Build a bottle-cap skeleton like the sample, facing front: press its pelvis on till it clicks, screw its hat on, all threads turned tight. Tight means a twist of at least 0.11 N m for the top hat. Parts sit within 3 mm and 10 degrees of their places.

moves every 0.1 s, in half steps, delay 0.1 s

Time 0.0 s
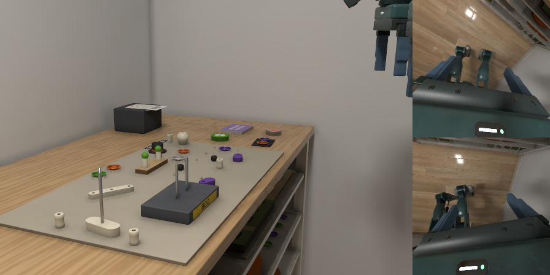C514 R594520476501600500507500600110e651498512 L575522392501600500508500600110e570476317

hold
B503499502
B512495506
B524491511
B537487517
B547483522
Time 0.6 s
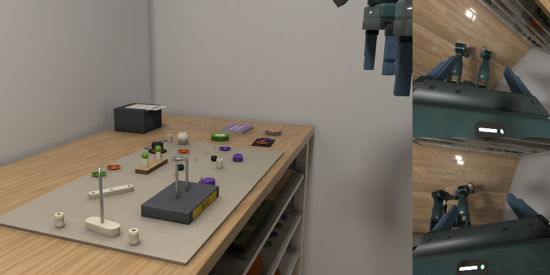C514 R586520477500600500504500600110e644498514 L569522393500600500506500600110e566476318

B555480526
B560479528
B562478530
B561478530
B558479528
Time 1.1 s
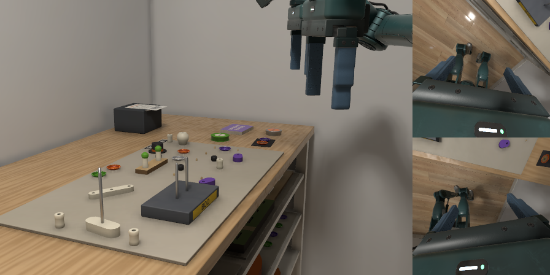C514 R542520481501600500493500600110e593498525 L534522396501600500494500600110e539476321

B553482525
B545484521
B535488517
B523491512
B511496506
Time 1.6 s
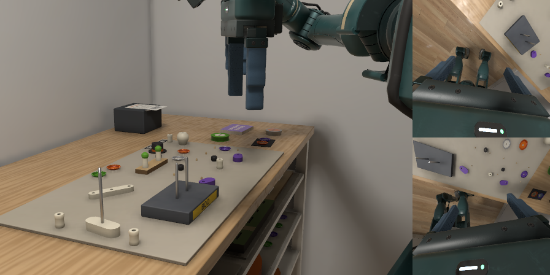C514 R514521481501600500487500599110e565498528 L512522396501600500488500599110e524476322

hold
hold
hold
hold
hold
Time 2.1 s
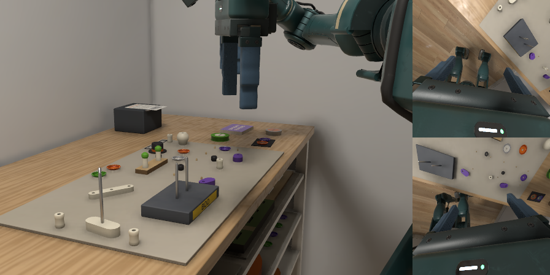C514 R513520481501600500486500599110e561498528 L512522396501600500487500599110e522476322

hold
R493526488500516500460 L504500472
R482554476499536502460 L508500440
R472586460499556502460 L513500410
R467606450500570500460 L516500394
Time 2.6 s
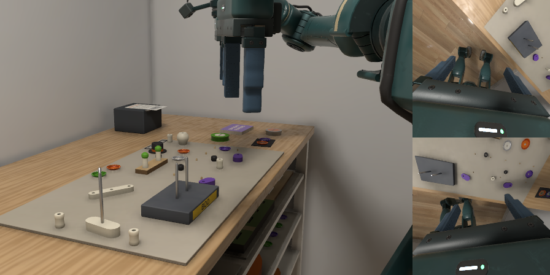C514 R510528478500600500503500600096e560499528 L512522388500600500487500599110e523477316

R464618445500576500461 L516500386
R464616447500576500500 L517500384
R472608456499562502500 L518500386e570512402
R480596469499546502500 L517500388
R489576482499528502500 L515500402
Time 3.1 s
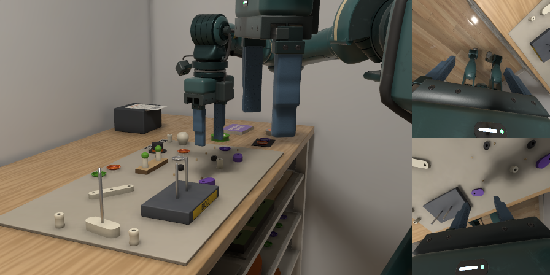C514 R502559465500600500563500578052e549516522 L517522356500600501487499599110e541482285

R494556492500514500500 L512500418
R496536499 L510500440
R498520499 L505500462
R500508500 L501500482
hold
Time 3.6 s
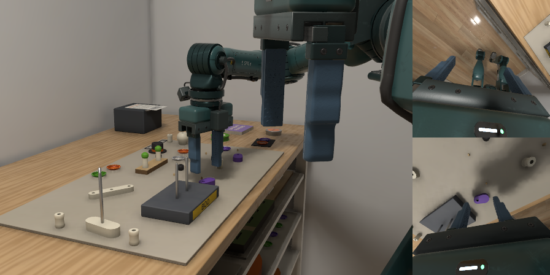C514 R501568463500600500568499574052e548519521 L519522342500600501487499599110e551485276

hold
hold
R501520498
R501538498499500502500
R502542499
R500528500
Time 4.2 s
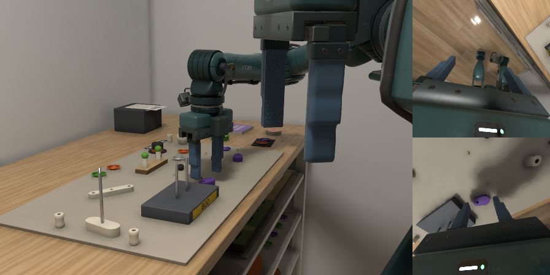C514 R501572463500600500568500574052e549520521 L519522342500600500487500599110e551485276

R500516500
hold
hold
hold
R500498500500500500481
R500494500
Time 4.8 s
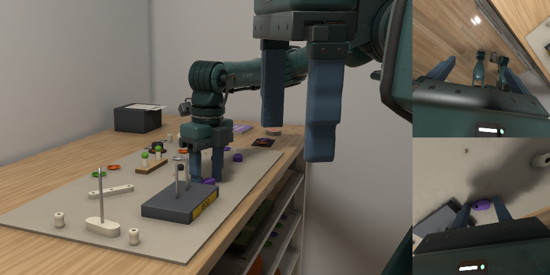C514 R501576463500600500568500574052e550521521 L519522342500600500487500599110e551485276

R499474498500504500500
R498450491500510500500
R493422475498524499500
R489404461498540499500
R485406452501552498492e431492464
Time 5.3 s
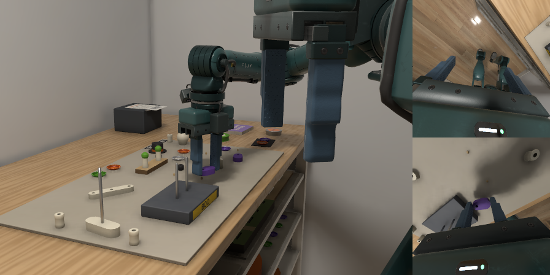C514 R501566461500600500574501568039e547521520 L519522342500600500487500599110e551485276

R484422443501560498500e426476463
R482454436500568500500e431474460
R481482433498572499500e441478461
R479498433498572499500e445474460
R480500435498570499500e449466461
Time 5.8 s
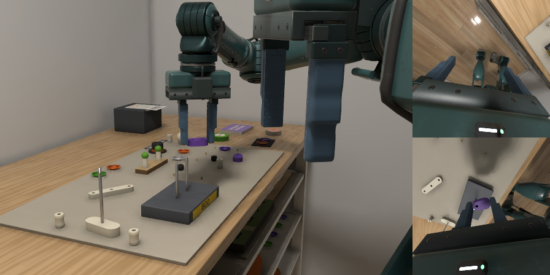C514 R496550446500600500598500519039e529517510 L519522342500600500487500599110e551485276

R483498445500562500500e458470466
R486498456499550502500e469478472
R489500467499536502500e478488477
R494500477498524499500
R496500486498514499500
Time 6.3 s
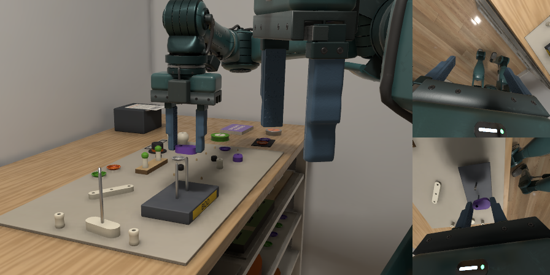C514 R492550432500600500594500467039e518510501 L519522342500600500487500599110e551485276

R497500495500508500500
R499500498
hold
hold
hold
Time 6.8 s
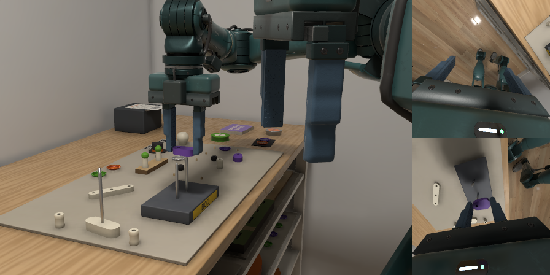C514 R492550431500600500593500462039e518511500 L519522342500600500487500599110e551485276

R497510497
R494520494
R495522496
R498516499
R500514500
R500512500
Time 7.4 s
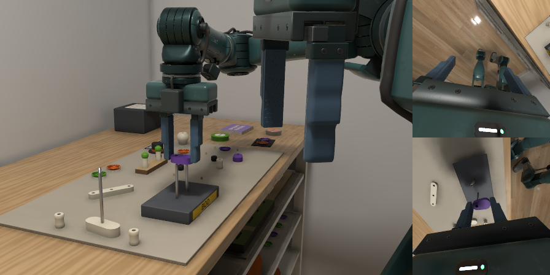C514 R491554430500600500593500462039e518512499 L519522342500600500487500599110e551485276

R500508500
hold
hold
hold
R500522500
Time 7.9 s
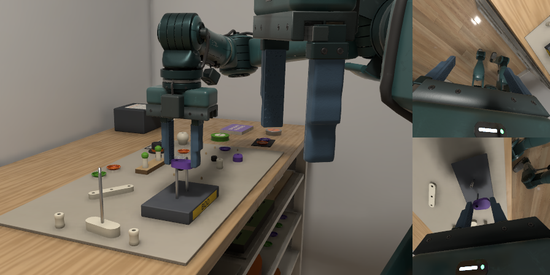C514 R491556430500600500593500462039e518513499 L519522342500600500487500599110e551485276

R500546500
R499562502
R498558501
R500546500
R500530500
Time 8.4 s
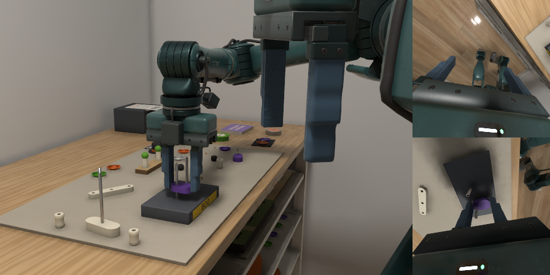C514 R491568430500600500593500463039e519517499 L519522342500600500487500599110e551485276

R500516500
hold
hold
R500500500500500500510
R500500500500500500507
